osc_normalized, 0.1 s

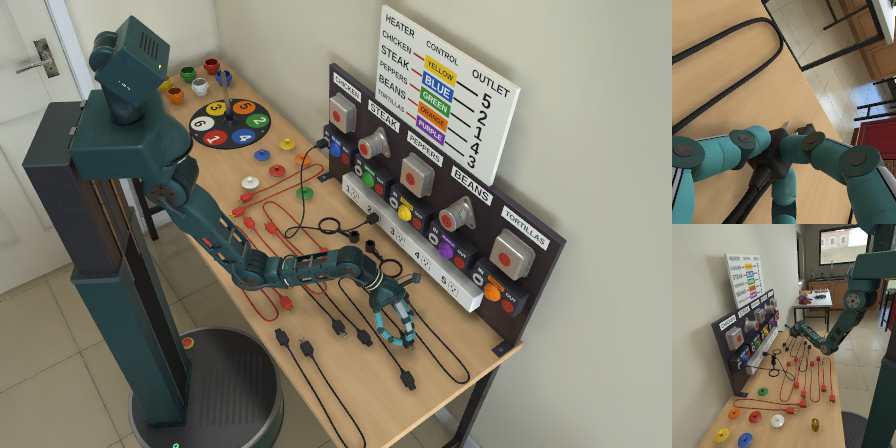R 618 -204 61, 40 -76 -52, -65 -63 43, 16, tips 0 -20 152, 5 3 150, -20 11 152. Base. Camera 362 -954 1308, 6 68 -73, 100 -8 1

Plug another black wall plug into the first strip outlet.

[-0.008, 0.122, 0.088, -0.017, 0.001, 0.105, 0.98, 0.000, 0.007, -0.003, -0.007, -0.003, -0.007, 0.007, -0.006, -0.006, 0.000, 0.000, 0.000]
